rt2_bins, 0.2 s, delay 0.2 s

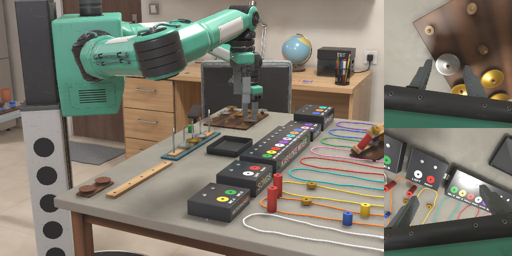R 461 -323 244, 0 0 -100, 0 100 0, 110. L 609 225 37, 0 0 -100, -35 94 0, 56. Base. Camera 156 -1776 569, 11 96 -27, 99 -12 -2

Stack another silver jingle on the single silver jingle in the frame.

0 128 128 128 128 128 128 0 129 128 127 128 128 128 125 128 128 128
